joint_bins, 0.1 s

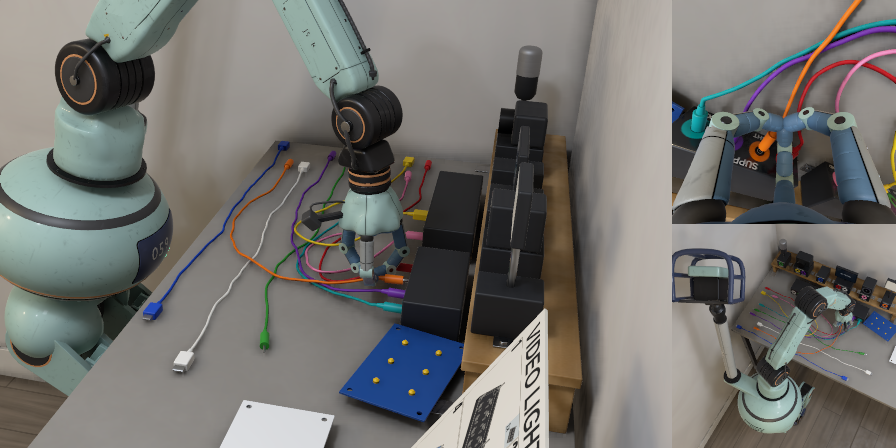R joints 19 26 107 9 32 -117, 446 -158 23, 9 0 -100, -1 100 0, 0, tips 0 -8 133, 7 3 133, -3 3 133. Torso joints 180. Base. Camera 602 -1222 652, -18 88 -45, 98 22 3

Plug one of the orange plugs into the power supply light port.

128 129 127 128 129 128 18 128 128 128 128 128 128 128 128 128 128 128 128 128
